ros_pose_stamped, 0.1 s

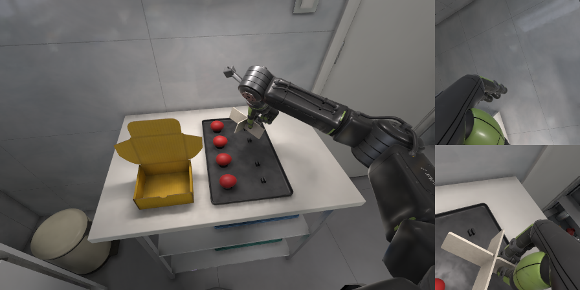R 570 -251 946, 10 17 -98, 49 -87 -10, 0, tips 15 39 124, 24 52 126, 6 54 125, -10 42 56, -22 42 51. L 272 465 1202, 72 -68 12, -68 -67 31, 96, tips 15 12 123, 21 -106 124, 4 -106 125, -13 -107 122, -28 -104 102. Base. Head -13 46. Camera 100 -17 1375, 68 -16 -72, -23 -97 0
right_pose: {position: {x: 0.5696, y: -0.2505, z: 0.9464}, orientation: {x: -0.964, y: -0.247, z: -0.069, w: 0.069}}
right_gripper: {position: 0.0000}
right_thumb: {thumb_x: 0.0146, thumb_y: 0.0389, thumb_z: 0.1242}
right_index: {index_x: 0.0238, index_y: 0.0517, index_z: 0.1260}
right_middle: {middle_x: 0.0058, middle_y: 0.0538, middle_z: 0.1252}
right_ring: {ring_x: -0.0104, ring_y: 0.0424, ring_z: 0.0557}
right_little: {little_x: -0.0221, little_y: 0.0419, little_z: 0.0509}
left_pose: {position: {x: 0.2725, y: 0.4655, z: 1.2016}, orientation: {x: 0.649, y: -0.144, z: 0.641, w: 0.382}}
left_gripper: {position: 0.0960}
left_thumb: {thumb_x: 0.0150, thumb_y: 0.0120, thumb_z: 0.1231}
left_index: {index_x: 0.0211, index_y: -0.1056, index_z: 0.1242}
left_middle: {middle_x: 0.0039, middle_y: -0.1062, middle_z: 0.1253}
left_ring: {ring_x: -0.0126, ring_y: -0.1069, ring_z: 0.1215}
left_little: {little_x: -0.0281, little_y: -0.1044, little_z: 0.1022}
base: {forward: 0.0000, left: 0.0000, turn_left: 0.000}
head: {pan: -0.231, tilt: 0.803}

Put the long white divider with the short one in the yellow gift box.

right_pose: {position: {x: 0.5497, y: -0.2396, z: 0.9553}, orientation: {x: -0.939, y: -0.322, z: -0.083, w: 0.083}}
right_thumb: {thumb_x: 0.0159, thumb_y: 0.0471, thumb_z: 0.1212}
right_index: {index_x: 0.0223, index_y: 0.0459, index_z: 0.1239}
right_middle: {middle_x: 0.0056, middle_y: 0.0514, middle_z: 0.1237}
right_ring: {ring_x: -0.0106, ring_y: 0.0426, ring_z: 0.0555}
right_little: {little_x: -0.0215, little_y: 0.0415, little_z: 0.0513}
left_pose: {position: {x: 0.2727, y: 0.4655, z: 1.2015}, orientation: {x: 0.649, y: -0.145, z: 0.642, w: 0.382}}
base: {forward: 0.0000, left: 0.0001, turn_left: 0.000}
